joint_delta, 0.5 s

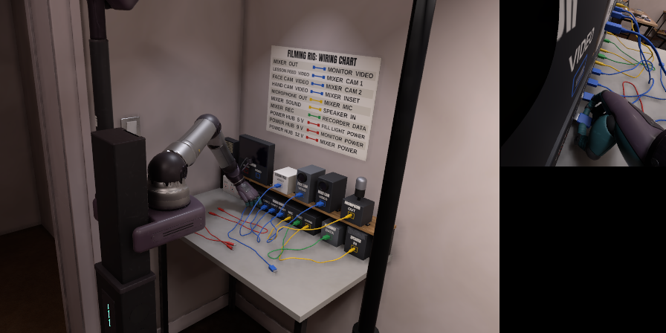R joints -31 81 -1 52 -44 56 160, 676 224 21, 41 12 -90, -2 -99 -14, 4, tips 18 34 105, 18 63 107, 6 45 63, -10 41 57, -21 38 54. Torso joints 785. Base. Camera -591 -1021 858, 66 67 -34, 72 -69 5

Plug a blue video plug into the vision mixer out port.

R501501498498499495499496t504524483i506472481m500500500r500500500l500500500 B500500500
